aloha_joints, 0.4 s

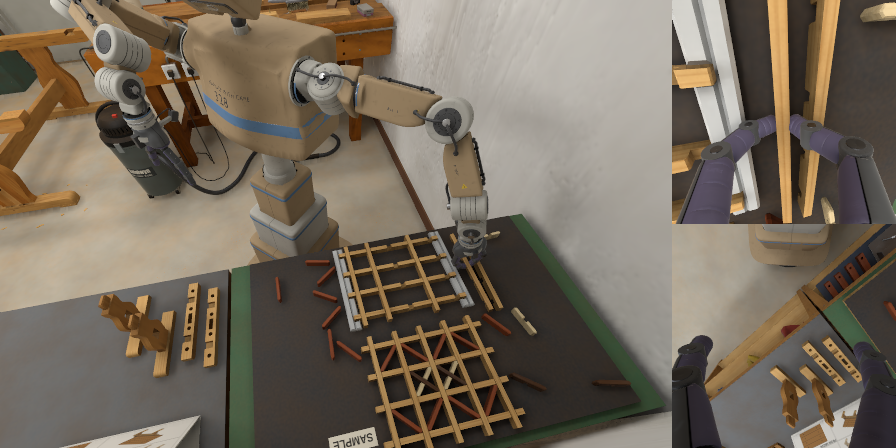R joints 131 -6 -110 89 -65 41 98, 345 -24 338, 0 0 -100, 0 100 0, 126, tips 0 -74 146, 0 74 147. L joints 57 99 -122 72 -34 7 27, 3 753 43, -18 19 -96, -67 69 26, 5, tips 0 10 144, 0 -12 146. Torso joints 581. Base. Camera 609 697 881, -50 -36 -79, -54 84 -4
[0.994, 1.724, -2.128, 1.253, -0.589, 0.130, 0.475, 0.04, 0.000, 0.010, 0.144, 0.000, -0.012, 0.146, 2.291, -0.113, -1.927, 1.559, -1.126, 0.711, 1.706, 1.00, 0.000, -0.074, 0.146, 0.000, 0.074, 0.147, 0.581, 0.000, 0.000, 0.000]

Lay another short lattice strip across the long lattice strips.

[1.082, 1.845, -2.000, 1.337, -0.782, 0.072, 0.365, 0.00, 0.000, -0.015, 0.129, 0.000, 0.028, 0.118, 2.289, -0.112, -1.927, 1.561, -1.126, 0.709, 1.707, 1.00, 0.000, -0.074, 0.146, 0.000, 0.074, 0.147, 0.581, 0.000, 0.000, 0.000]
